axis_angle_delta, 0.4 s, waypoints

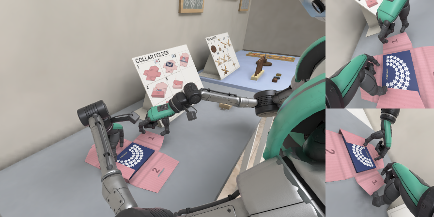R 535 -44 852, 25 2 -97, 70 68 20, 39, tips 17 10 114, 15 83 115, 6 44 74, -10 40 66, -21 39 60. L 574 99 842, -8 2 -100, -56 83 7, 46, tips 11 -6 123, 15 -89 124, 6 -44 74, -10 -40 66, -21 -39 60. Base. Camera 134 456 1289, 51 -73 -46, -81 -58 1

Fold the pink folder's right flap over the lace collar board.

right position: -0.5 4.5 4.1; rotation: -0.93 -0.06 0.36 3.4; gripper: 3.8; thumb: 0.0 0.1 0.0; index: 0.0 0.0 0.0; middle: 0.0 0.0 0.1; ring: 0.0 0.1 0.0; little: 0.0 0.0 0.0
left position: 0.0 0.0 -0.6; rotation: -0.95 -0.30 -0.09 0.9; gripper: 4.5; thumb: 0.0 -0.1 0.0; index: 0.0 0.0 0.0; middle: 0.0 0.0 -0.1; ring: 0.0 0.0 0.0; little: 0.0 0.0 -0.1
base: 0.0 0.0 0.0
